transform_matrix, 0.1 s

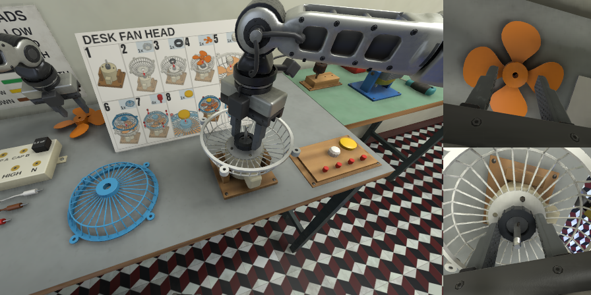R 421 -37 125, 0 1 -100, -68 -73 0, 47. L 589 477 56, 29 11 -95, 37 -93 1, 50. Base. Head 2 47. Camera 119 3 413, 68 3 -73, 4 -100 0
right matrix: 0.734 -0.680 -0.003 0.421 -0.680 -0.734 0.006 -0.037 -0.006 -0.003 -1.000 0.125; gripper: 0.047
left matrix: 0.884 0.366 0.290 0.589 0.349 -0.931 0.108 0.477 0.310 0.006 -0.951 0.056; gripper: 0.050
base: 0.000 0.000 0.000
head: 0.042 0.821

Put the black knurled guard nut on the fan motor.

right matrix: 0.323 -0.946 -0.002 0.421 -0.946 -0.323 0.016 -0.036 -0.016 -0.004 -1.000 0.124; gripper: 0.037
left matrix: 0.885 0.365 0.290 0.589 0.349 -0.931 0.108 0.477 0.309 0.006 -0.951 0.055
head: 0.039 0.821
